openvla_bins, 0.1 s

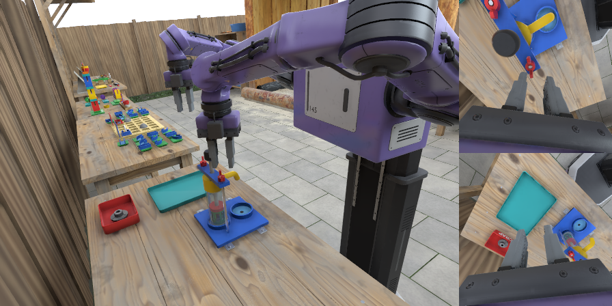R -148 -153 883, 9 91 41, 98 -1 -21, 30. L -16 21 644, 9 91 41, 98 -2 -19, 30. Base. Camera 525, -10 -91 -41

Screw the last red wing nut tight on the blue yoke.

128 128 128 128 128 128 81 138 126 114 128 128 128 81 128 128 128
